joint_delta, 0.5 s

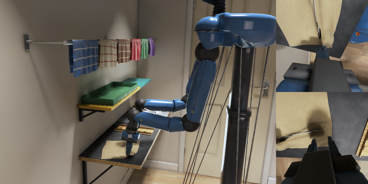R joints -24 10 86 -5 -85 10, 510 -48 827, 21 0 -98, 24 -97 5, 40. L joints -9 3 92 -1 -87 -82, 481 156 810, 13 -1 -99, -99 2 -13, 3. Torso joints 738. Base. Camera 106 1441 1468, 24 -95 -22, -97 -25 2

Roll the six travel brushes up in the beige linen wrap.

R500500499500500500500 L501557399505493500501 B500500500
